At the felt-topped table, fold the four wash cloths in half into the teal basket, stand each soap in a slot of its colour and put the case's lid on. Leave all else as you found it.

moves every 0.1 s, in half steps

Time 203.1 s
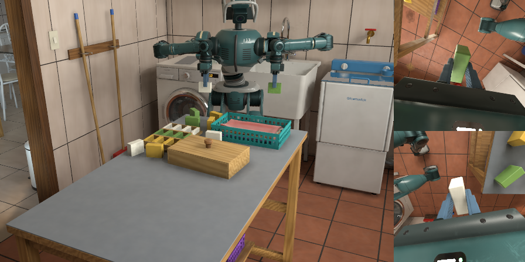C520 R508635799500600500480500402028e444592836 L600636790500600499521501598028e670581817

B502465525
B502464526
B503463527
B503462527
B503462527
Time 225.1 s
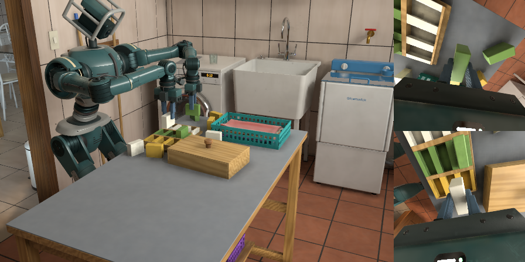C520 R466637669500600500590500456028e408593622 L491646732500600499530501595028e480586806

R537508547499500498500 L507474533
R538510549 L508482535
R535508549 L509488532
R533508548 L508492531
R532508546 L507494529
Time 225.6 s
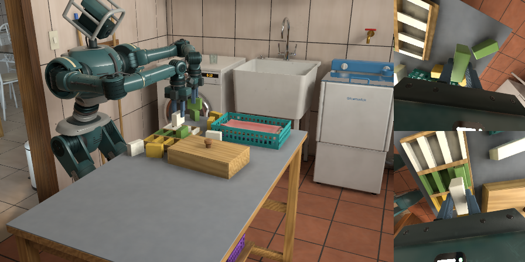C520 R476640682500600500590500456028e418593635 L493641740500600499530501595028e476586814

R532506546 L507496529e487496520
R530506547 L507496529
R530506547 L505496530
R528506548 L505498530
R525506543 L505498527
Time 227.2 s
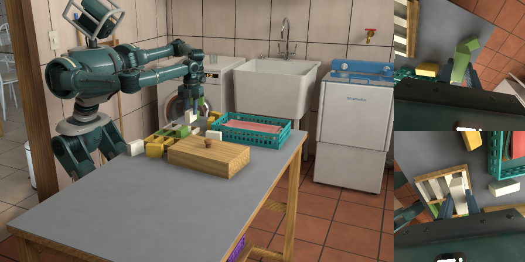C520 R488644703500600500590500456028e428594658 L496640753499600499530501595028e470587824

R498518501498498501500
R498522501
R499524503
R500524500
R500520500
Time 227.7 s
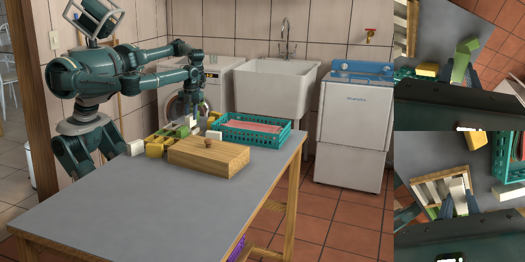C520 R488650703500600499590500457028e428597658 L496640753499600499530501595028e470587824

R500516500
R500510500
R500504500
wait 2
R500502500
R499506498
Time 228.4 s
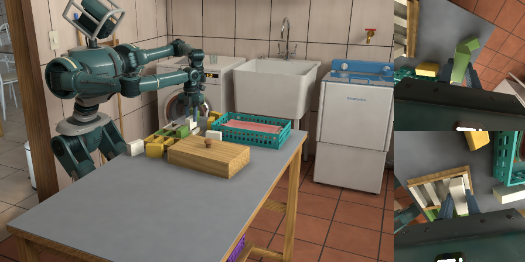C520 R488653703500600500590500457028e428599658 L496640753499600499530501595028e470587824

R499510498
R500512500502502499500
R500512500
R500510500500500500500
R500510500
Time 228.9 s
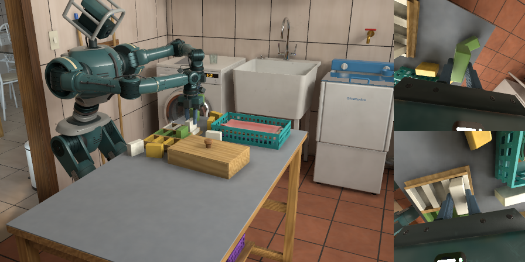C520 R488656703500600500590500456028e428600658 L496640753499600499530501595028e470587824

R500510500
R500510500
R500510500
R498510501
R498510501
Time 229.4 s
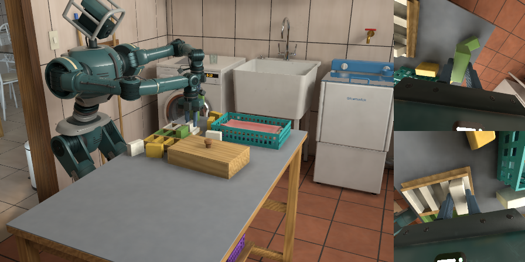C520 R488659703500600500590500456028e428602658 L496640753499600499530501595028e470587824

R500500500
hold
hold
hold
hold
hold
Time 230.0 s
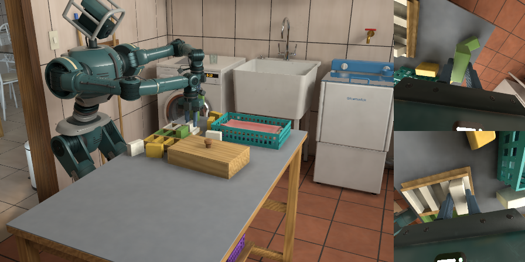C520 R488659703500600500590500456028e428602658 L496640753499600499530501595028e470587824

R500500500500500500515
R500500500500500500509
hold
hold
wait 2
R500486500
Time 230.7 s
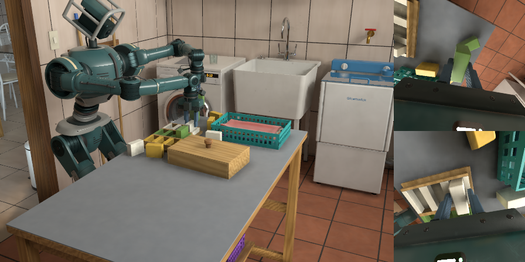C520 R488659703500600500590500456037e428602658 L496640753499600499530501595028e470587824

R500472500
R498460501 L500500500500498500500
R498454497500502500500 L500500500500496500500
R490452480500506500500 L499498498500490500500
R478454462500510500503 L498498494502484499500
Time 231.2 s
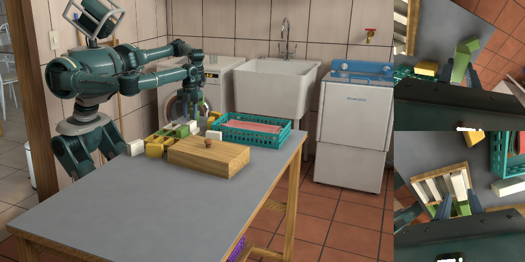C520 R486647700500600500588500453037e427596655 L496640753499600499524501597028e470587824

R470462445501514502500 L496498490502482499500
R467470436501514502504 L495498489500480500500
R465484437500520500500 L494498483500476500500
R464494440498526501500 L491498478500472500500
R464500440499530503500 L488500470500470500500
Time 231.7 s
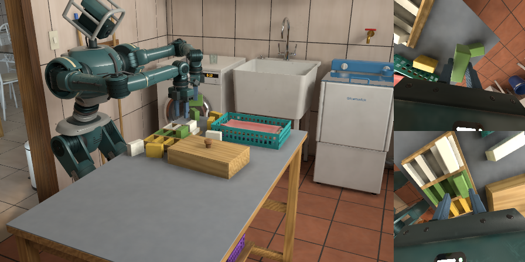C520 R477641683500600500578500437041e420594638 L494640748500600500502500600028e472587821

R464500440501532502500 L483500461500468500500
R465500437500532500500 L479498452500468500500
R462500436500532500503 L477498446500468500500
R463502438500532500500 L474500441500468500500e524484452
R464500440500532500500 L474500436500468500500
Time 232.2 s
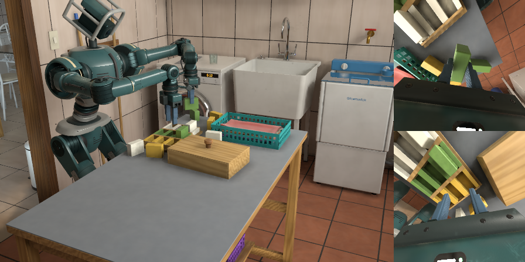C520 R467642667500600500555500416044e408595622 L487640734500600501471499596028e478584810

R466500443499532503500 L474498436499468498500
R469500447499534503500 L473500434497466499500
R471500454500534500500 L472500437498466501500
R474500459500532500503 L473500439500468500500
R476502463500532500500 L474500441500468500500
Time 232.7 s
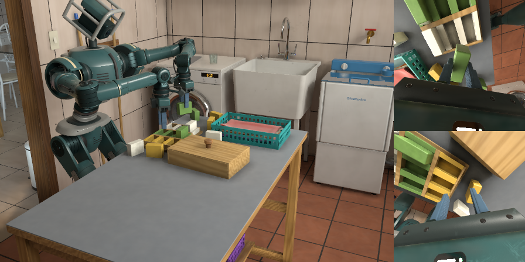C520 R458642654500600500526500403047e397595613 L480640717500600500443500582028e483582793

R479504466500532500500 L476502440498468501500e508486438
R480504468500530500500 L475502438498468501500
R482506471500530500500 L472504437500468500500
R483508473500532500500 L472506437500468500500
R485510476498530501500 L474506436500468500500
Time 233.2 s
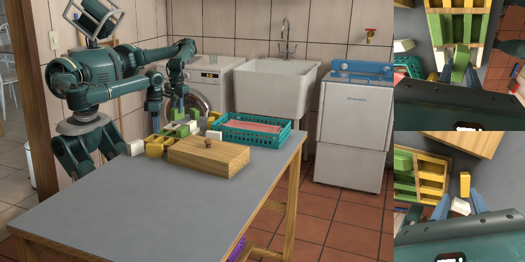C520 R453643645500600500496500400047e389596608 L472641700500600500421500561028e485579775

R487510480498528501500 L474506441499470498500
R489510483500526500500 L476506447499474498500
R492506491500520500500 L482506457498480501500
R496504493500514500500 L487504468498486501500
L493500485
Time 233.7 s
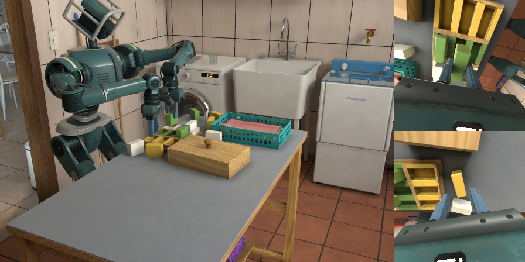C520 R451645642500600500477500403047e385597606 L467643688500600500410500544028e483580761

L498498497500498500500
hold
L500500500
hold
L500504500
L500510500
L502516499
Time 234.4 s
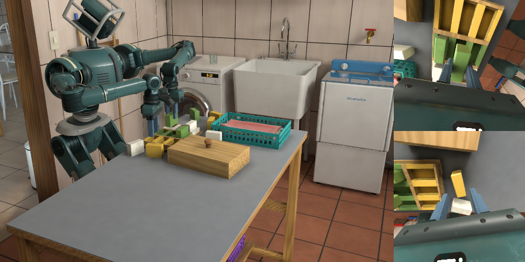C520 R451645642500600500477500403047e385597606 L467644687500600500410500544028e483580760

L502518499
L500522500
L500524500
L500524500
L500522500
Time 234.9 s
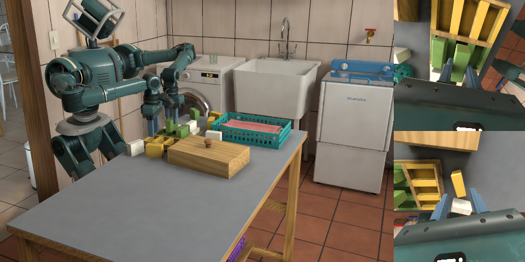C520 R451645642500600500477500403047e385597606 L467649687500600500410500544028e483584760

L500516500
L500510500
L500504500
hold
hold
L500502500
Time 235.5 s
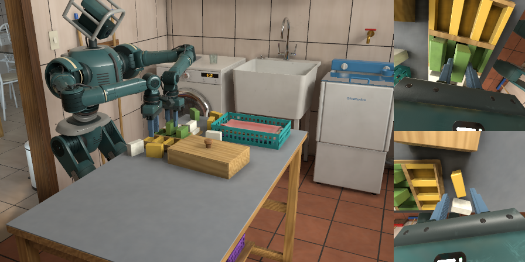C520 R451645642500600500477500403047e385597606 L467653687500600500410500544028e483585759

L500506500
L500510500502498499500
L500512500
L500512500
L500510500
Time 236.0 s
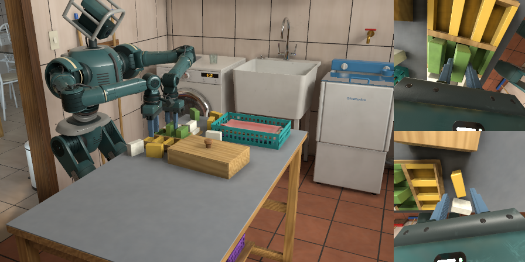C520 R451645642500600500477500403047e385597606 L467656687500600501410500543028e483586759

L500510500
L500510500
L500510500
L500510500
L500510500
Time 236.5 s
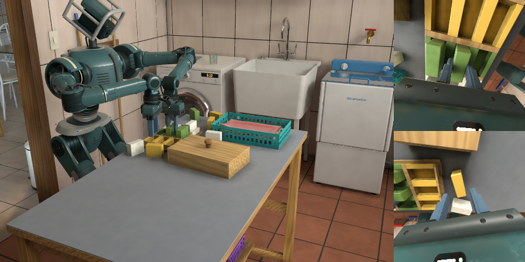C520 R451645642500600500477500403047e385597606 L467658687500600501410500543028e484588758

L500510500
L500508500
L500500500
hold
hold
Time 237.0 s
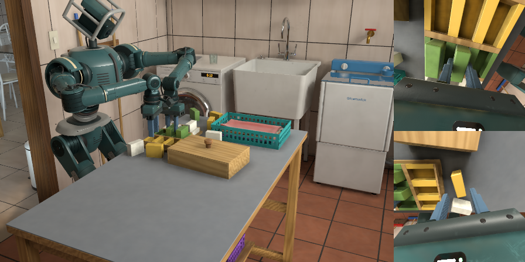C520 R451645642500600500477500403047e385597606 L467659687500600501410500543028e484588758

hold
hold
hold
L498500501500500500514
L498500501500500500509
hold
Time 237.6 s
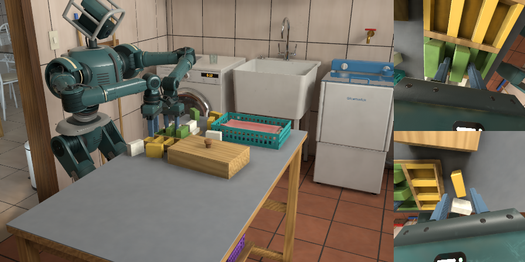C520 R451645642500600500477500403047e385597606 L467659687500600500410500543037e484588758

hold
hold
hold
R500502500 L500486500
R500504500 L500472500
R498506501500498500500 L500460500
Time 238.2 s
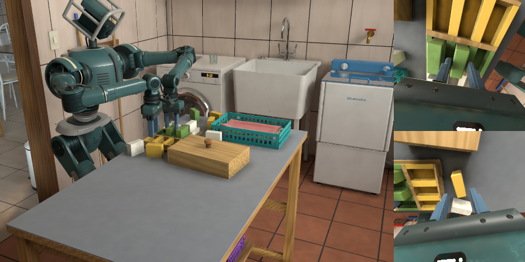C520 R451646642500600500477500403047e385598606 L467656687500600501410500543037e484587759

R499508503 L502454503500498500503
R501512502 L508450521500494500500
R500512500 L514450541498490501500
R500512500 L516462556498486501500
R500512500 L521476563500484500500
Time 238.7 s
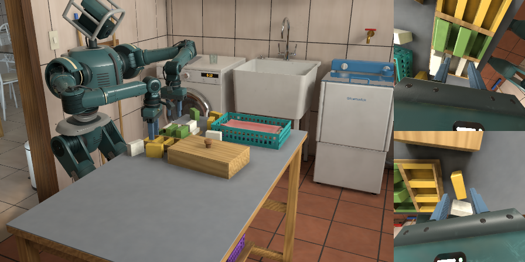C520 R451649642500600500478500402047e385599606 L470643697500600499406500535040e484581769

R500512500 L521490563500482500500
R500512500 L521498563500478500503
R500514500 L522500564501476502500
R500514500 L522500564503476501500e492494566
R500514500 L520500565502476499500
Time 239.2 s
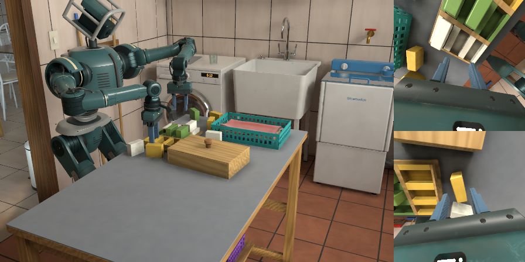C520 R451652642500600500478500402047e385600606 L476642713500600499401500517043e484580787

R500514500 L521500567500476500500
R500514500 L522500569500476500500
R500514500 L524500568500476500503
R500514500 L524500568503476501500
R500514500 L522500569503476501500
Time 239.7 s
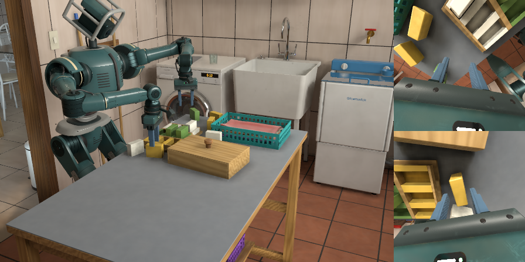C520 R451656642500600500478500402047e385602607 L483642733500600500400500491046e479582806

R500516500 L522500569500476500500
R500514500 L522502569500476500500
R500514500 L523504566502476499500
R500514500 L521506563502478499500
R500512500 L519510559500480500500
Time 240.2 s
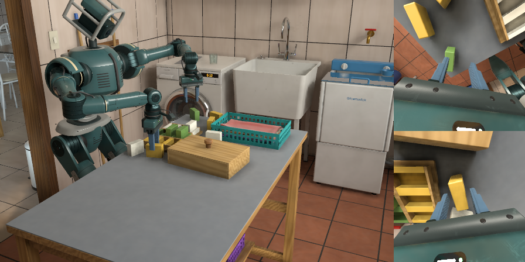C520 R451660642500600500478500402047e385604607 L489643751501600500405500470046e471587823

R500510500 L517512553500482500500
R500510500 L514510541500486500500
R500508500 L511506529500490500500
L505504516
hold
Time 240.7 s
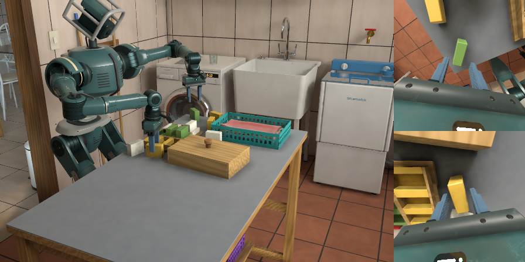C520 R451662642500600500478500402047e385605607 L492645760500600499408500460046e465590830

hold
hold
hold
R500500500500498500460
R500500500500498500460
R500500500500500500460
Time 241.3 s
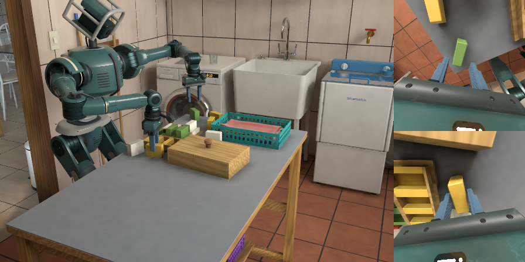C520 R451662642500600500479500402035e385605607 L492645760500600499408500461046e465590830

R500500500500500500465
hold
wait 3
R500488500 L500504500
R500474500 L502508499
R500458500 L502512499503500501500
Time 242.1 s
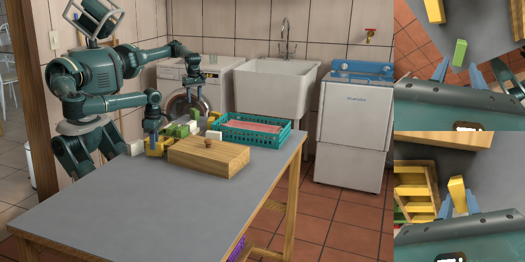C520 R451660642500600500479500402028e385604607 L492646759500600499408500461046e465590830

R500450500 L499516498e504492495
R500448500 L499518498e502496499
R500454500 L502516499
R505460504500488500500 L500518500
R510470508500474500500 L500518500
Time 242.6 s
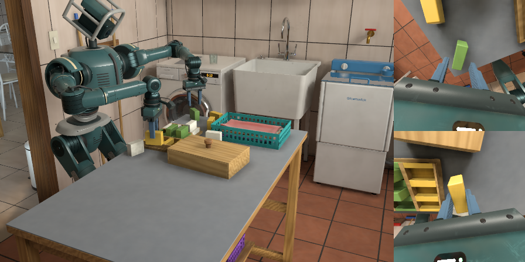C520 R451647643500600500483500402028e386599607 L492651759500600501408500461046e466590829

R513476513500468500500 L500514500
R518480517500466500500 L500514500
R523482521500466500500 L500514500
R523486521500466500500 L500512500
R520492520500466500500 L500512500
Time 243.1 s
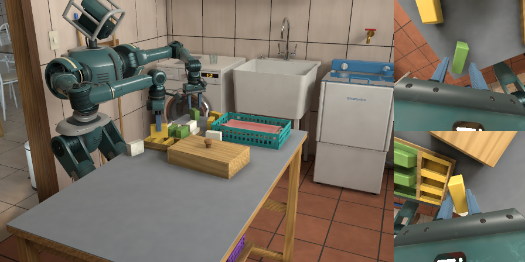C520 R456642647500600500511500401028e392596610 L492654759500600501408500461046e466591829

R517498520500466500500 L500512500
R517500520500466500500 L500510500
R516500518500466500500 L500510500
R515500516500466500500 L500510500
R516500518500466500500 L500510500
